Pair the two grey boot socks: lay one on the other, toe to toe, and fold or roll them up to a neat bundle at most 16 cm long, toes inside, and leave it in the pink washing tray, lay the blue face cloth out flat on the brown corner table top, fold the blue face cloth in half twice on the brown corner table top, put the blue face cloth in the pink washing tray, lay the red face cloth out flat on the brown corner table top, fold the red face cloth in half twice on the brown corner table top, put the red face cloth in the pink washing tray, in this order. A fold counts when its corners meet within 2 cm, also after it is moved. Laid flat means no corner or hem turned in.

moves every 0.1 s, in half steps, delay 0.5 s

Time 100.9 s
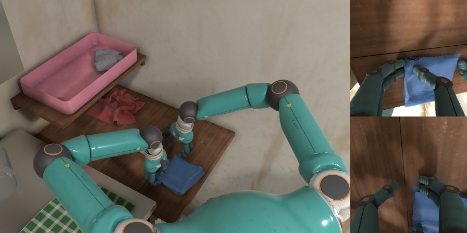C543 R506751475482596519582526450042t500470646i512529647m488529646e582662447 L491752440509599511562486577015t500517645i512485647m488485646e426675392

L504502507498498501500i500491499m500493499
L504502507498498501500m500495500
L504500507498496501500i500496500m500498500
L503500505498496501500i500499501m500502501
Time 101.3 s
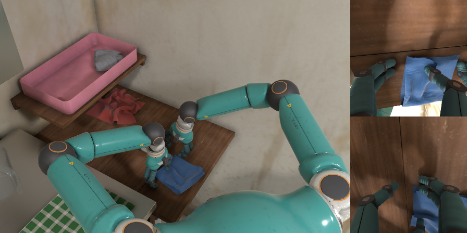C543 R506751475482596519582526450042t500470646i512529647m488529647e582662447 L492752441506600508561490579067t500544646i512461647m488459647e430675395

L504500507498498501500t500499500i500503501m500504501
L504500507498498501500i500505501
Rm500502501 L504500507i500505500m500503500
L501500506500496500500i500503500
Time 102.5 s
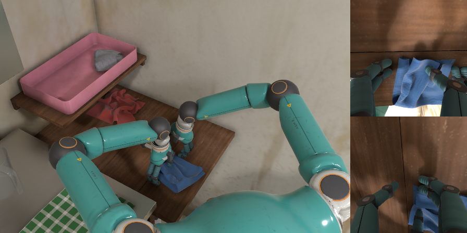C543 R506751475482596519582526450042t500470646i512529647m488529647e582662447 L494752445503600505556494583070t500544646i512457647m488457647e434675398

L500500500
hold
Lt500496500i500504500m500504500
L497500495t500489500i500512500m500512500
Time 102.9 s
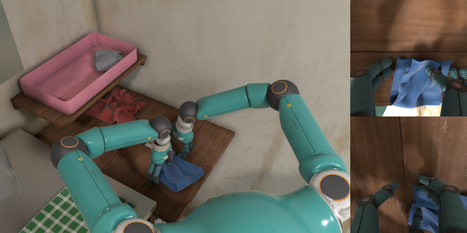C543 R506751475482596519582526450042t500470646i512529647m488529647e582662447 L495752446503600504555494583070t500544646i512457647m488457647e435675399

L493500490499498503500t500496500i500504500m500504500
L493502490t500498500i500502500m500502500
L496500493502500499500t500498500i500501500m500501500
Rm500501501 L497500495t500491498i500507499m500507499
L495500496t500497500i500503500m500503500
L495502496t500496500i500503500m500503500
L497502495t500490498i500508499m500508499
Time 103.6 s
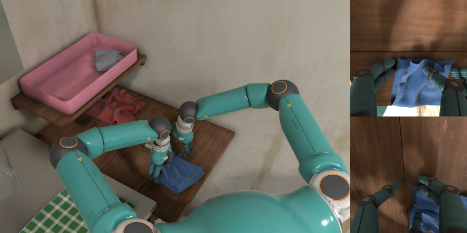C543 R506751475482596519582526450042t500470646i512529647m488529646e582662447 L494752445502600504554495584055t500537646i512464647m488464647e434675398

L498500496502500499500t500498500i500502500m500502500
Lt500502500
Rm500502501
hold
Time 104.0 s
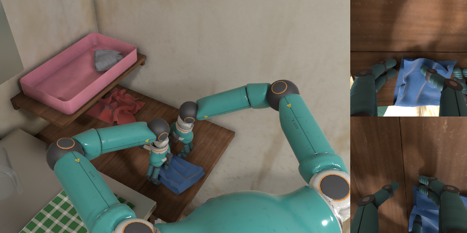C543 R506751475482596519582526450042t500470646i512529647m488529646e582662447 L493752443503600505554494584048t500533645i512467646m488467646e433675397

R500498500t500504500i500496500m500497501 Li500499500
R502484499498500496500t500512500i500488500m500488500
R502470495494500492500t500512500i500488500m500487500
R503474485486500487500t500502500i500498500m500497499
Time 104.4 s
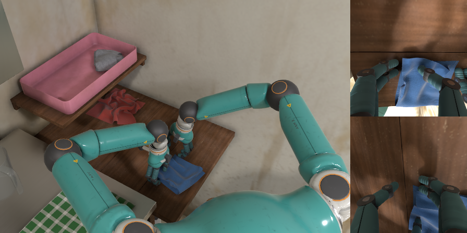C543 R506751475482596519582526450042t500470646i512529647m488529646e582662447 L493752443503600506554493584041t500529645i512470646m488470646e432675396

R502488474480498479500t500507497i500494498m500493498
R501494472479498477500t500502499i500498499m500498499
R500494475482498480500t500510497i500492498m500492498
R501496481487500484500t500513496i500490497m500490497
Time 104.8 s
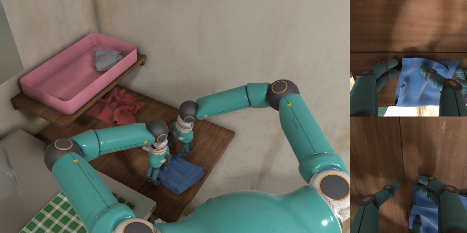C543 R506750475483597519583524450035t500474646i512525647m488526647e582662447 L493752443503600506554493584046t500532645i512469646m488469646e432675396

R502498487490500490500t500515494i500489496m500488496
R501500493494500494500t500496502i500502501m500502501
Ri500506503m500506503
Rt500489505
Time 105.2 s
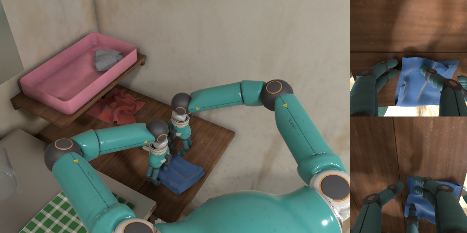C543 R507746469498600504585504448017t500483644i512517646m488517646e574662445 L493752443503600506554493584046t500532645i512469646m488469646e432675396

Ri500503502
R500502500
R502518499
R503534496
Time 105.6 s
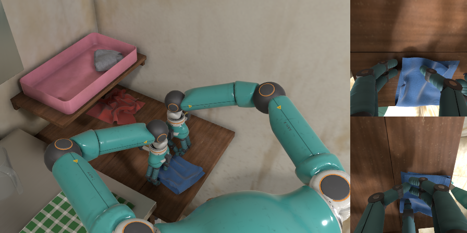C543 R508745466504600498585495448000t500495640i512508643m488508643e572663444 L493752443503600506554493584046t500532645i512469646m488469646e432675396

R503536496
R501528497
R502518499
R500510500
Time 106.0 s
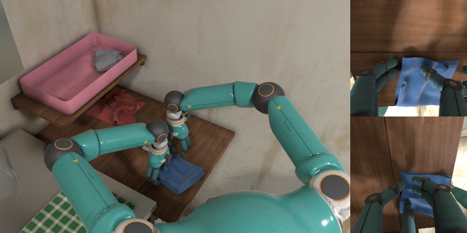C543 R508745466505600498585495448014t500484645i512515647m488515646e571663444 L493752443503600506554493584046t500532645i512469646m488469646e432675396

hold
hold
hold
hold
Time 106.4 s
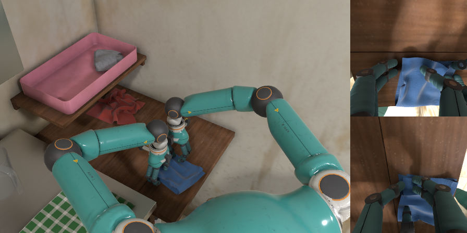C543 R508752466505600498585495448014t500484645i512515647m488515646e571667444 L493752443503600506554493584046t500532645i512469646m488469646e432675396

hold
Rt500499501m500500501 L496500497
L494500492
Rm500501501 L493500490
L493500490
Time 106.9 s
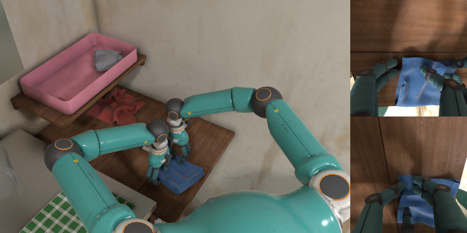C543 R508753466505600498585495448014t500484645i512515647m488515646e571667444 L493752443503600506554493584046t500532645i512469646m488469646e432675396

hold
L499500498
hold
hold
Rm500501501 L499500503495500503500
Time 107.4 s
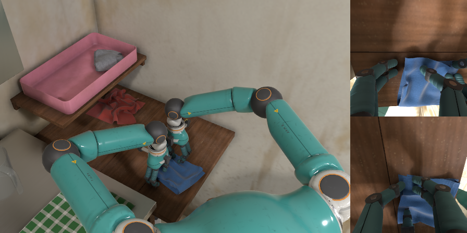C543 R508753466505600498585495448014t500484645i512515647m488515646e571667444 L492752441503600506554493584046t500532645i512469646m488469646e431675395

L501500502493500504500
L500500500495502503500
L495502496
L494502492
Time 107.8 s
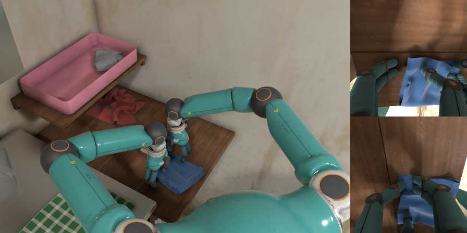C543 R508753466505600498585495448014t500484645i512515647m488515646e571667444 L491752440503600506554493584046t500532645i512469646m488469646e430675395

L494502492
Rt500498501 L495500496
L499500498
Lt500500501
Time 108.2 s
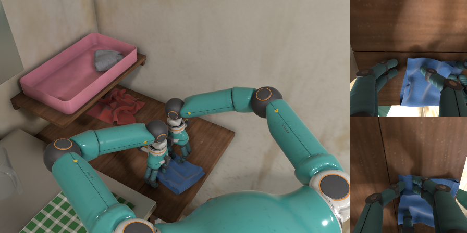C543 R508753466505600498585495448014t500484645i512515647m488515647e571667444 L491752440501600502555498583046t500532645i512469646m488469646e432675396

hold
Rt500504501i500495500m500496501
R502506499t500505500m500495500
R504504498t500506500i500495500m500494500
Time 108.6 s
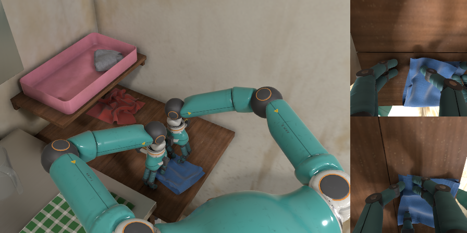C543 R508753466505600498585495448014t500484646i512515647m488515647e571667444 L490752439501600502555498583046t500533645i512469646m488469646e430674395

R505504497t500507500i500494500m500494500
R505504497i500494500m500494500
R505506497t500507499m500494499
R506506499t500502498i500494499m500493499
Ri500494499m500498499 Lt500500499
Rt500501499i500494500
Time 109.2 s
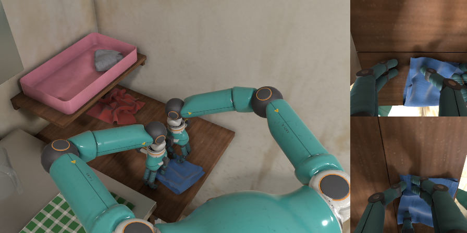C543 R508752465505600498585495448007t500488646i512511647m488512647e571667445 L490752439501600502555498583046t500533646i512469646m488469646e430674395

R502504499t500506498i500499499m500497498
R502504499t500509497i500498498m500494498
Rt500510497
Rt500508497i500497498m500494498
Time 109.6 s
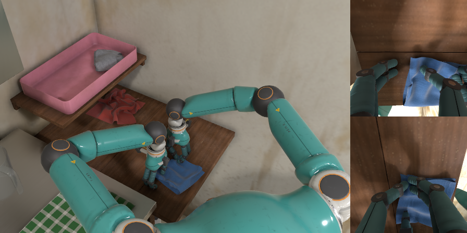C543 R509752465504600498585495448000t500491647i512506647m488508647e572666445 L490752439501600502555497583046t500533646i512469646m488469646e430674395

hold
hold
R502500499 L500494500
R502498499 L500486500
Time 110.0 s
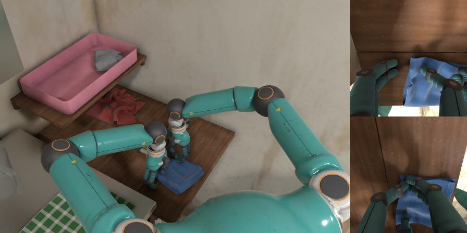C543 R509752465504600498585495448000t500492646i512503646m488507647e572666445 L490752439501600502555498583046t500533645i512469646m488469646e430674395

hold
R500500500
L500500500
hold
Ri500498499 L500498500
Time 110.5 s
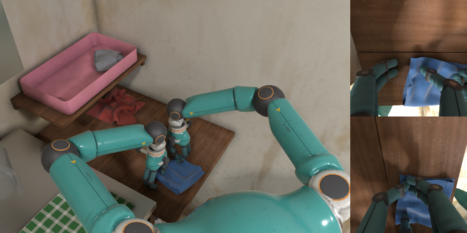C543 R509752465505600498585495448000t500495645i512502645m488506646e572666445 L490751439501600502555498583046t500533645i512469646m488469646e430674395

Rt500501499i500501500m500499499 L500490500
R500500500t500494500i500508501m500505500 L500478500
R500498500t500489501i500512501m500508500 L500474500
R500496500t500488501m500509501 L500476500
R500496500t500493501 L500486500
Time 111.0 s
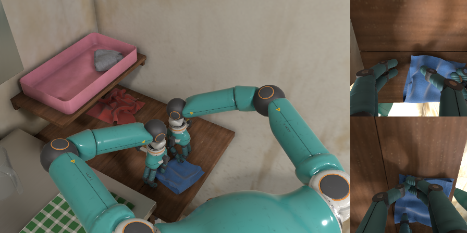C543 R509752465505600498585495448000t500495645i512502645m488506646e572666445 L490750439501600502555498583046t500533645i512469646m488469646e430673395

Rm500503500
L500500500
hold
R500496500t500496500i500504500m500504500 L500498500t500497500i500502500m500502500
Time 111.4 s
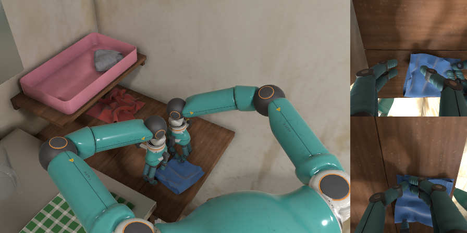C543 R509752465505600498585495448005t500489645i512510646m488511646e572666445 L490746439501600502555498583046t500533645i512469646m488469646e430671395

R502476499t500488500i500513500m500512500 L502490499t500496500i500503500m500503500
R505458497t500486500i500514500m500514500 L507482496500496500500t500498500i500502500m500502500
R513460491498500501500t500490500 L514482492502482499500t500495499i500504499m500504499
R519474485499500503500 L519490490501466497500t500500501i500500501m500500501
R519486485m500502500 L520498491501458497500i500499500m500499500
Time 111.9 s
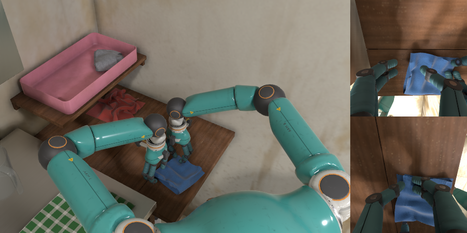C543 R509751465505600498585495448014t500484646i512515647m488515646e573666445 L490744439501600502555498583046t500533645i512469646m488469646e430670395

R519496485499500503500 L520502491501454497500t500502501
R518502483499500503500 L520502491501452497500m500499500
R520502482500500504500 L522502490501452497500e508496507
R521500484 L522502490503454496500
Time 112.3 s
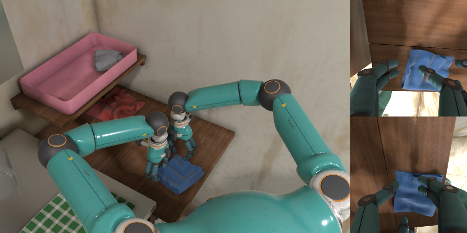C543 R511744463504600498585495448040t500471646i512528647m488528646e575661445 L492741438502600503547497588039t500528645i512472646m488472646e430669395

R521500484499500503500 L522502490503454496500
R520500482499500503500 L520504491501452497500i500501500
R520500482500500504500 L520504491501452497500
R519500485 L522502490501452497500
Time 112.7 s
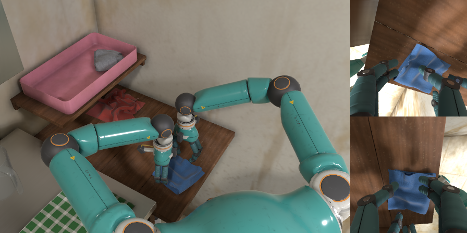C543 R516743459501600498585498448042t500470646i512529647m488529646e583658446 L498741435502600505508495600042t500530646i512471646m488471646e432669396

R519500485499500503500 L522502490501452497500
R518500483499498503500 L520502491501452497500
R520502482499500503500 L520502491501454497500
R521502484499500503500 L520502491503454496500e515498510
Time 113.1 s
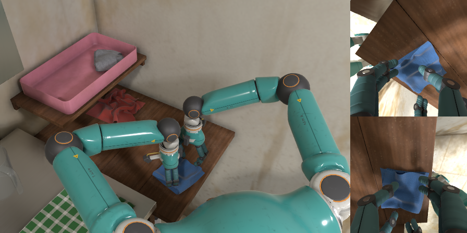C543 R520743455498600498585501448042t500470646i512529647m488529646e590656447 L502742433502600507473494596042t500530646i512471646m488471646e434669398

R519500485500500504500 L520502491504456498500
R516500487 L517502493502462499500
R513500491 L515500494501468497500
R510500493498500501500e510492497 L512502496501474497500
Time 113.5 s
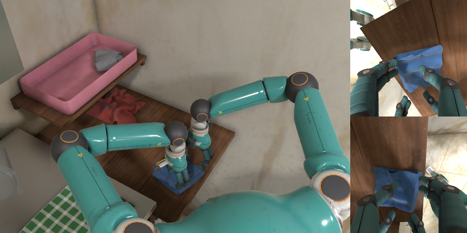C543 R524743452496600498586502449042t500470646i512529647m488529646e594655447 L506742432502600508444494582042t500530646i512471646m488471646e436670400

R508500494499500503500 L507502496499482498500
L504500498500490500500
hold
L500500500
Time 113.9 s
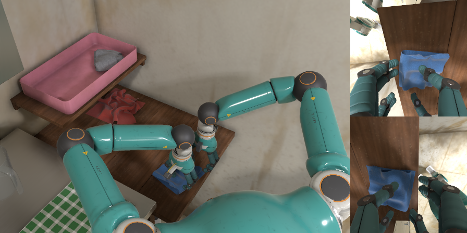C543 R528743449494600498586504448042t500470646i512529647m488529646e599654446 L510743430500599510421494561042t500530646i512471646m488471646e439670402

hold
R499500498499500498500 L500500500499500498500
R497500499496500493500 L500500500496500493500
R495500503492500486500 L500500500491500487500
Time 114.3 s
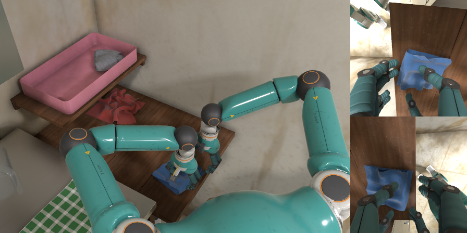C543 R529743448492600498585505448042t500470646i512529647m488529646e601653446 L512743429500599511414494551042t500530646i512471646m488471646e441671403

R493500504490500481500 L501502502488502482500
R492500502489500479500 L501502502489502479500
R491500500487500480500 L501502502489500479500
R491500500488500482500 L501500502488500482500
R495502503492498486500 L500502500490500485500
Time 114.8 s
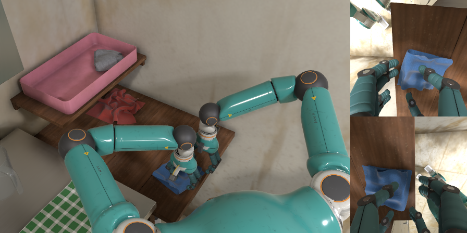C543 R529743448496600496586501448042t500470646i512529647m488529646e599653446 L512743429503600508414499551042t500530646i512471646m488471646e440671402

R496502502494498489500 L500500500494500489500
L500500500497500495500
hold
hold
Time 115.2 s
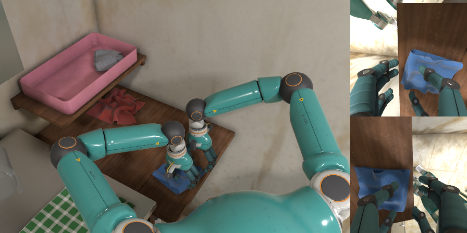C543 R527743448513598485584481449042t500470646i512529647m488529646e587656446 L513743429520598498416518551042t500530646i512471646m488471646e434676398

R501504502502502499500 L498506501
R499514503 L496516505
R498524501 L494524506
R500532500 L495528503
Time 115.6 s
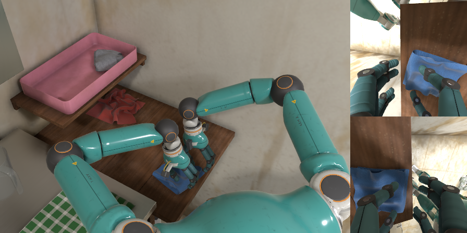C543 R527743448518597483583476450042t500470646i512529647m488529646e584657446 L513743429525597495417524550042t500530646i512471646m488471646e433678397

R500530500 L498520501
R500524500
R500516500 L500502500
R500512500 L500504500
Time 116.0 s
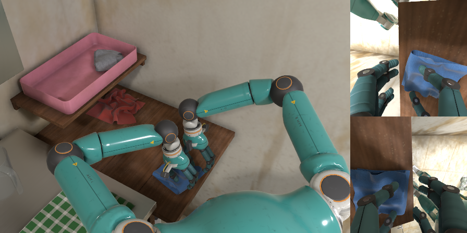C543 R527745449518597483583476449042t500470646i512529647m488529646e584658446 L512745430525597495417524550042t500530646i512471646m488471646e433679397

Rt500499500 L500504500
R503504501t500498500 L500504500
Rt500497500
Rt500496501 L500502500
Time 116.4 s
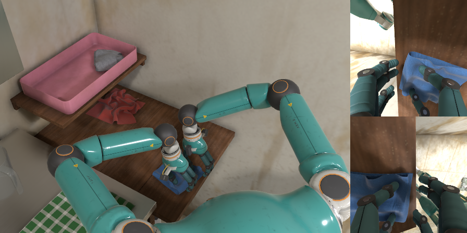C543 R527751449518597484583476450041t500471646i512529647m488529646e582662447 L512749430525597495417524550042t500530646i512471646m488471646e433681397

L501502502
hold
Rt500496501
hold
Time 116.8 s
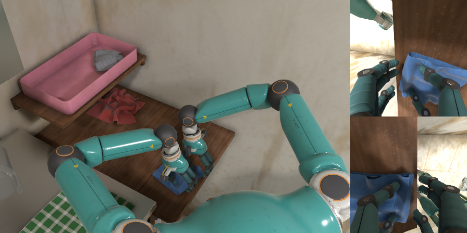C543 R527751449518597484583476450040t500472645i512529647m488529646e582662447 L512750430525597495417524550042t500530646i512471646m488471646e433681397

hold
Rt500495501
Rt500495502 L498502501
R502502499
L500504500
Rt500495501
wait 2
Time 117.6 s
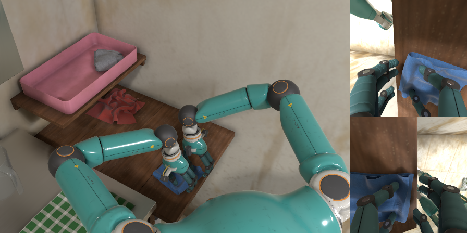C543 R527751449518597484583476450041t500471645i512529647m488529646e582662447 L512750430525597495417524550042t500530646i512471646m488471646e433682397

hold
L498502501
Rt500495501
L500502500
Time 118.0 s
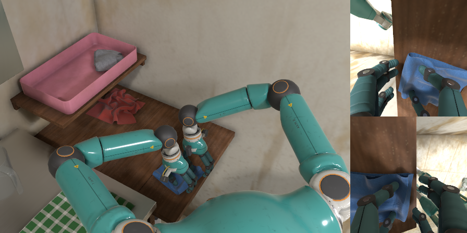C543 R527751449518597484583476449042t500470646i512529647m488529646e582662447 L512751430525597495417524550041t500530646i512471646m488471646e433682397

L500502500t500501499
hold
hold
Lt500501500
hold
Lt500501501
R501502502t500495500 L500502500
hold
hold
R500504500 L500504500
hold
Rt500497501 L500502500499500498500
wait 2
R502502499500500500500t500497501 L502504499500500500500t500501501
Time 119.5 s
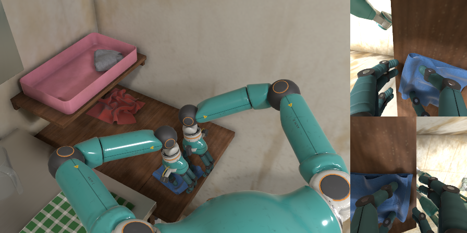C543 R527751449518597484583476450043t500469645i512529647m488529646e582662447 L512751430525597495417524550042t500530645i512471646m488471646e433682397

R506504494500500504500 L508504494502500504500
R511504492502500508500t500498501 L517504489505500509500
R514506488506500511500 L523506483507500512500
R515506490509500516500t500500501 L525506480509500516500
R515508490510500519500 L526506481510500519500
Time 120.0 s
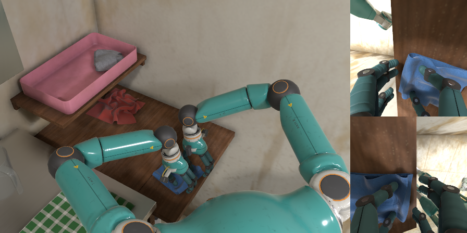C543 R527751449518597484583476449043t500469645i512529647m488529646e582662447 L512751430525597495417524550042t500530645i512471646m488471646e433682396

R515508490514500522500t500502500 L525506482514500522500t500499500
R514506492516500525500 L518506488516500525500
R509506495515502528500t500503499 L512506493517500527500t500498499
R505508497516502530500 L507508496517500527500t500499499
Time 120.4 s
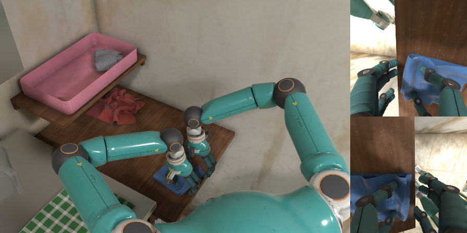C543 R528751448512598487584483449045t500467646i512529647m488529646e587661447 L515751428519598499416517551043t500531646i512471646m488471646e436681399

R504510498518500529500 L504508498518500529500
R502512499518500529500 L502508499516500530500
R500512500518500529500 L502506499516500530500
R500512500517500527500 L502508499517500527500
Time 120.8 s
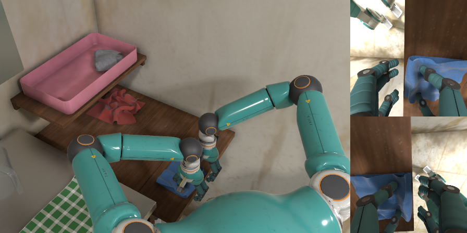C543 R531752446495600497586503448045t500468646i512529647m488529646e599658447 L519752425502600509415497552043t500531646i512471646m488471646e445679405

R500510500512500523500 L502508499513500520500
R498506501507500512500 L500504500506500511500
L500502500502500504500
hold
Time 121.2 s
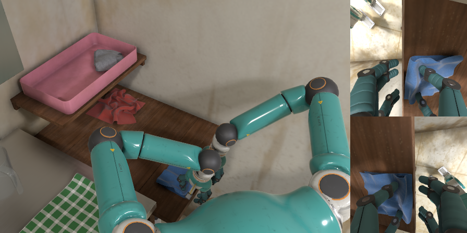C543 R531754446473596510582528450043t500470646i512529647m488529646e610660446 L519754424481596522418472550042t500530645i512471646m488471646e459677411

hold
hold
hold
R500502500
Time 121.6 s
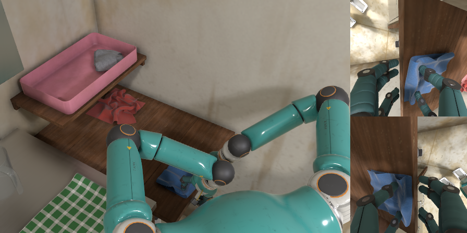C543 R531756446458589519576545453042t500470645i512529647m488529646e618666445 L519755425466589531424455547042t500530645i512471646m488471646e469677413

R500504500 L498502501
L500504500
R500504500t500501500 L500504500
hold
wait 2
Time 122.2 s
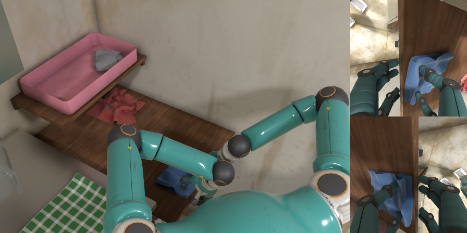C543 R531756446459589519576545454042t500470645i512529647m488529646e618666445 L519755425466589531424455546042t500530645i512471646m488471646e469677413

L500502500
hold
L500504500
hold
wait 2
